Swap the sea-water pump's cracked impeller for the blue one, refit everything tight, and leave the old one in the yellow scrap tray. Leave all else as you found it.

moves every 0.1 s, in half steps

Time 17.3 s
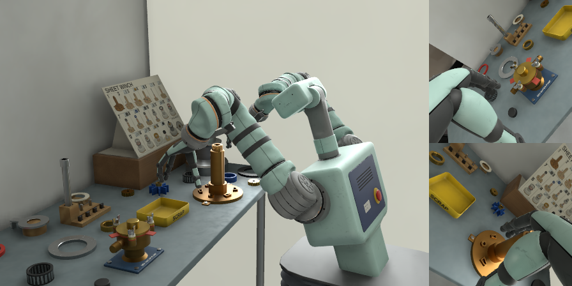C515 R519608645500600500416500554081t513490603i518589604m503590605e574565699 L477597533500600500584500446081t513510603i518411604m503410605e505561588

R502498500 L504496500
R504492498 L504492498
R506478499e513476493 L506478499e502488500
R508462497502500502500e523454490 L508464497502500502500e504474500
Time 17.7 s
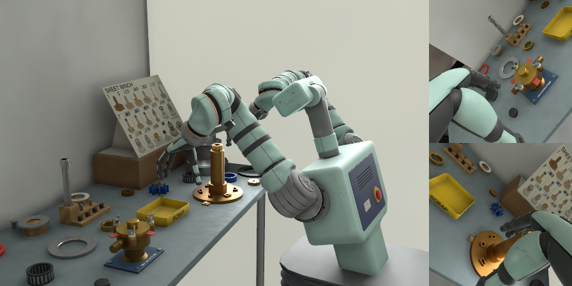C515 R519605645500600500416500554081t513490603i518589604m503590605e576563698 L477594533500600500584500446081t513510603i518411604m503410605e506560587

R508450497e523444488 L508452497e504464498
R506446499e521444488 L506444497e506464501
R502448500e519448490 L504446500e506466503
R500458502e515454491 L500456502e502470502
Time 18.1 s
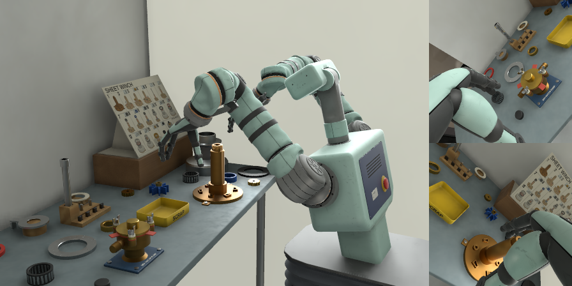C515 R520594645499600501416499554081t513490603i518589604m503590605e581550695 L478583532499600501584501446081t513510603i518411604m503410605e508551586

R500458502e515456493 L498458502e504470502
R502460502e513458493 L500460502e504472502
R504462500e511460493 L504462500e502474502
R502462500e509460493 L504462500e502474502
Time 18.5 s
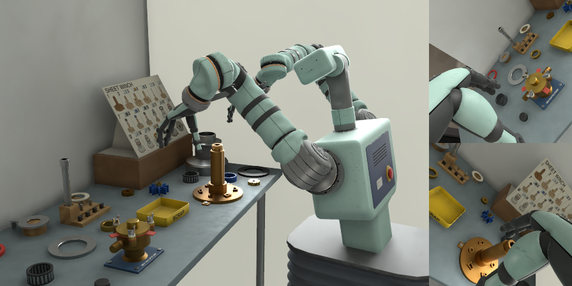C515 R520585645499600501416499554081t513490603i518589604m503590605e584540693 L478574532499600501584501446081t513510603i518411604m503410605e509543586

R502462500e509460493 L502460500e502472502
R500462502e509458493 L500460502e502474502
R500462502e511458493 L500462502e502474502
R500468502498500500500e507462495 L500466502498500500500e500478504
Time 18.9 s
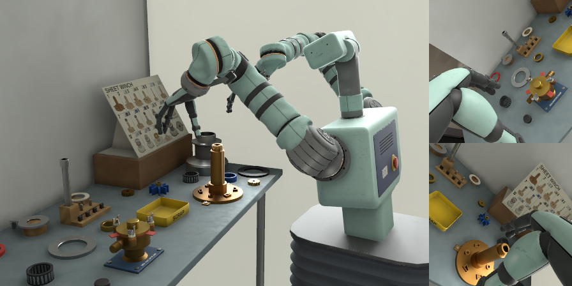C515 R519578645500600501416499554081t513490603i518589604m503590605e587530690 L477566533499600501584501446081t513510603i518411604m503410605e510536586

R500478502e502468496 L500478502e495486506
R500492502e500484498 L500492502
R502500502500500500500 L500498502
hold
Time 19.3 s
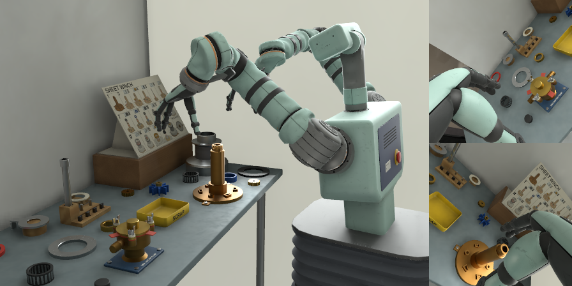C515 R519577645500600500416500554081t513490603i518589604m503590605e587526690 L477565533500600500584500446081t513510603i518411604m503410605e509535586

hold
L506494501500500500500
L506494499 B501499501
B504493506
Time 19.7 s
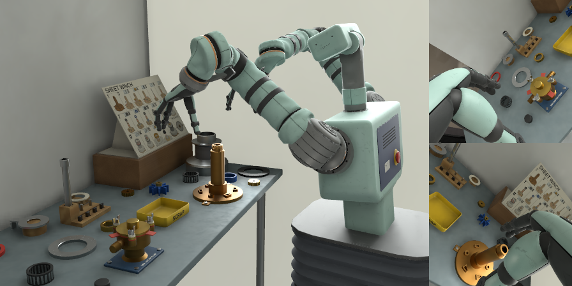C515 R519576645500600500416500554081t513490603i518589604m503590605e587526690 L477565533500600500585500447081t513510603i518411604m503410605e510535586

B509484515
B516473526
R503498514 B522463535
B527455542
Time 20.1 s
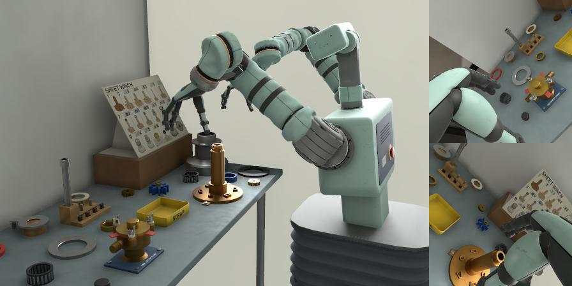C515 R515576653500600500411500546081t513490603i518589604m503590605e581526702 L483565537500600500589500454081t513510603i518411604m503410605e511535593

B531450547
B533448550
B534447551
B532449549
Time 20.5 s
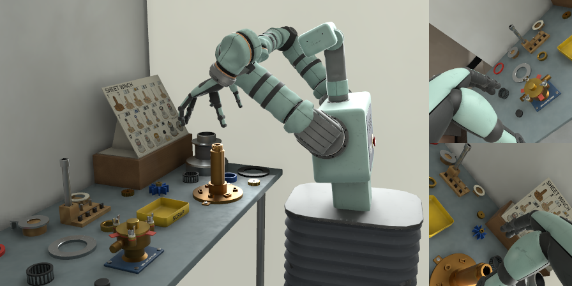C515 R505576666500600500405500532081t513490603i518589604m503590605e564526723 L492565547500600500595500468081t513510603i518411604m503410605e511535605

B529453546
B525459539
B521467531
B514477522
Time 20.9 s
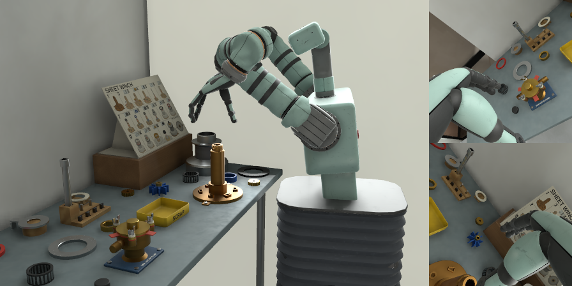C515 R497576676500600499402500521081t513490603i518589604m503590605e548526739 L497564556500600499598500479081t513510603i518411604m503410605e510534615

B507488512
hold
hold
hold
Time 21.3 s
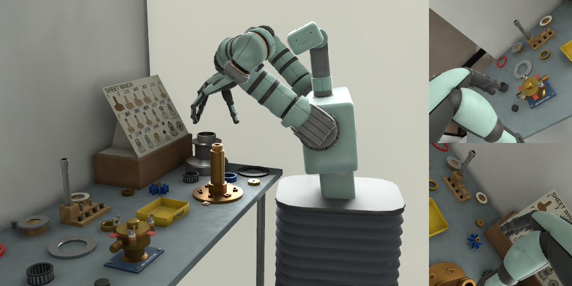C515 R497576674500600500402500520081t513490603i518589604m503590605e545526741 L498565554500600500598500480081t513510603i518411604m503410605e510534616

hold
hold
hold
hold
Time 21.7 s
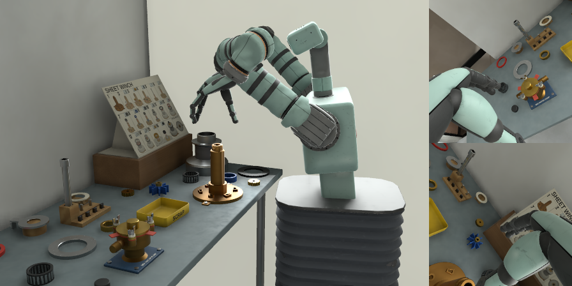C515 R496576675500600500402500520081t513490603i518589604m503590605e545526741 L498565555500600500598500480081t513510603i518411604m503410605e509535616

hold
hold
R504458500
R502420502
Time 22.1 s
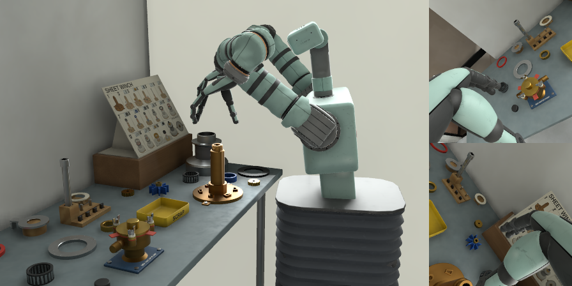C515 R497570675500600500402500520081t513490603i518589604m503590605e546525741 L498565555500600500598500480081t513510603i518411604m503410605e509535616

R502406502
R504414502
R504446500
R502480500
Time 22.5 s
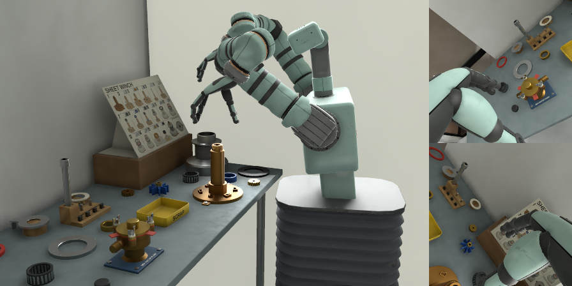C515 R497556675500600500402500520081t513490603i518589604m503590605e551520738 L498565555500600500598500480081t513510603i518411604m503410605e509535616

hold
hold
hold
hold
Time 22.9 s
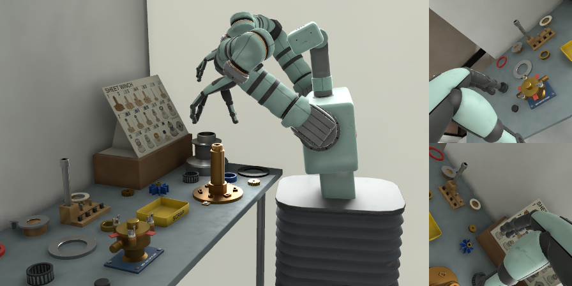C515 R496556675500600500402500520081t513490603i518589604m503590605e551520738 L498565555500600500598500480081t513510603i518411604m503410605e509535616

R506496503
R508494503
hold
hold
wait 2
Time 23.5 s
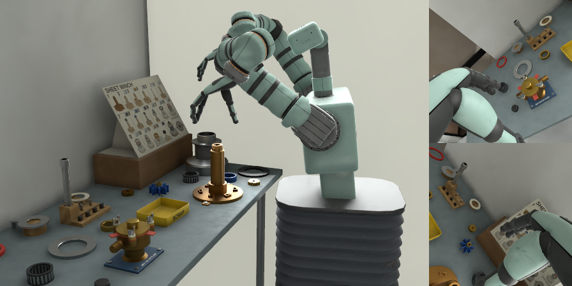C515 R497556675500600500402500520081t513490603i518589604m503590605e552520738 L498565555500600500598500480081t513510603i518411604m503410605e509535616

L504496498498498500500
L507492491498494498500
L510486483496488496500
L513482473492482495500
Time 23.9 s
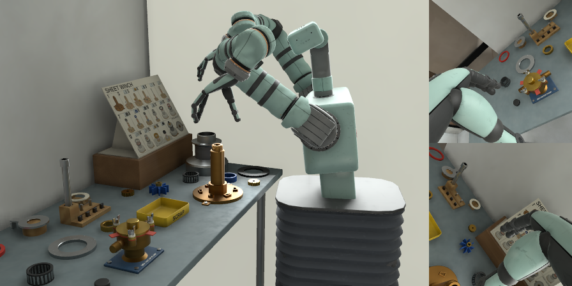C515 R497556675500600500402500520081t513490603i518589604m503590605e552520738 L499563552502600498599497487081t513510603i518411604m503410605e508535615

L515478467491476493500
L518472462487472491500
L522466458485466490500
L524460456481460490500e477532470
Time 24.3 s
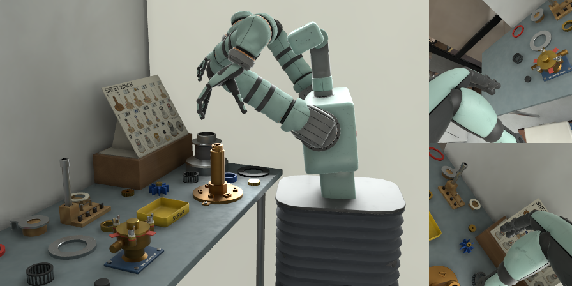C515 R497556675500600500402500520081t513490603i518589604m503590605e552520739 L503557542511599489599490511081t513510603i518411604m503410605e504541609

L527452454477456488500
L528444459473452485500
L528438465467448485500
L521432472462446482500
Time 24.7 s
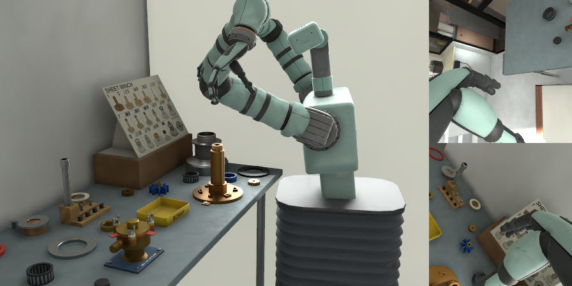C515 R497556675500600500402500520081t513490603i518589604m503590605e552520739 L509545533528593475586487549081t513510603i518411604m503410605e499549600

L514426483458444482500
L503424494452442481500e483560444
L487428505444440478500e490562439
L470434515436442476500e494570435
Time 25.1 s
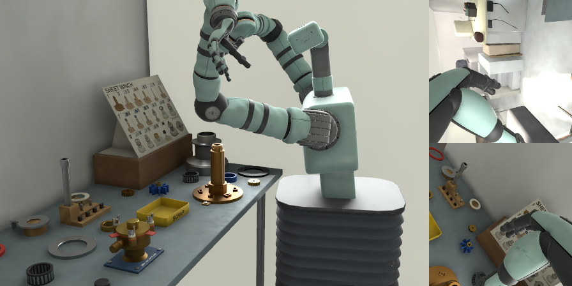C515 R497556675500600500402500520081t513490603i518589604m503590605e552519739 L508528532556573461554503584081t513510603i518411604m503410605e496562587

L451448525430444473500e500570434
L439466532425446471500e509572429
L453472546415440468500e522566420
L496468584399426468500e530556417
